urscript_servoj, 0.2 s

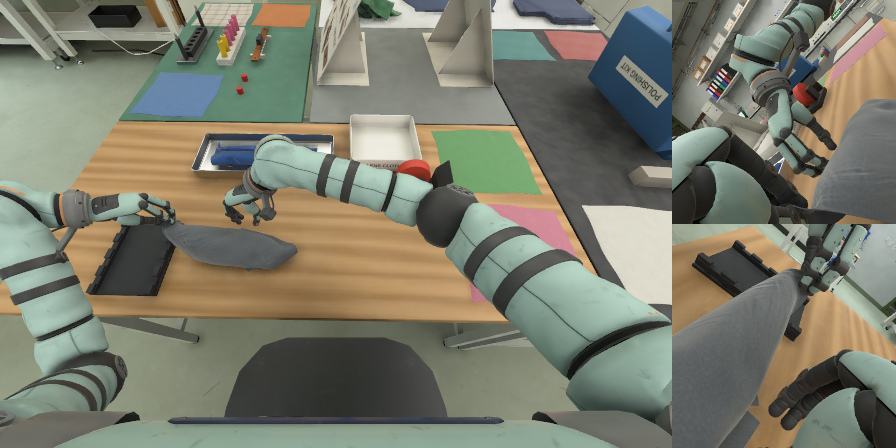R joints 73 4 -61 69 87 -67 11, 433 204 864, -11 3 -99, 19 98 1, 25, tips 12 20 104, 18 58 106, 3 58 105. L joints 14 26 36 106 135 -132 -10, 401 341 916, 18 -39 -90, -38 82 -43, 0, tips 9 -33 105, 16 -41 105, 4 -42 106. Torso joints 239. Base. Head 0 52. Camera 134 3 1348, 51 0 -86, 0 -100 0
servoj([1.2728, 0.0669, -1.0671, 1.2015, 1.5261, -1.1647, 0.1957]) # right
rq_move(175) # right
set_thumb([0.012, 0.020, 0.104]) # right
set_index([0.018, 0.058, 0.106]) # right
set_middle([0.003, 0.058, 0.105]) # right
servoj([0.2522, 0.4503, 0.6228, 1.8505, 2.3620, -2.3077, -0.1677]) # left
rq_move(255) # left
set_thumb([0.009, -0.033, 0.105]) # left
set_index([0.016, -0.041, 0.105]) # left
set_middle([0.004, -0.042, 0.106]) # left
set_torso([0.239])
set_base([0.000, 0.000, 0.0000])
set_head([-0.0005, 0.9000])

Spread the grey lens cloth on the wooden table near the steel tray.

servoj([1.2481, 0.0484, -1.0877, 1.1933, 1.4830, -1.1346, 0.1916]) # right
set_thumb([0.013, 0.020, 0.104]) # right
set_index([0.018, 0.058, 0.105]) # right
set_thumb([0.015, -0.053, 0.097]) # left
set_index([0.016, -0.027, 0.099]) # left
set_middle([0.004, -0.035, 0.102]) # left
set_base([0.000, 0.000, 0.0001])
